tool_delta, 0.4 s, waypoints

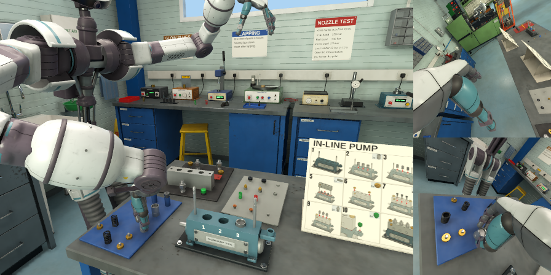R -215 492 663, 0 100 -1, -40 0 92, 28, tips 21 32 153, 34 80 155, 9 81 154. L 217 -98 1191, -1 100 0, -99 -1 10, 119, tips 21 14 152, 30 -130 154, 6 -130 154. Base. Camera 540, -1 32 95, 100 3 0

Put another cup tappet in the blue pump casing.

R500501502500500500477t500504500i500494499m500493500 L500500500 B500500500
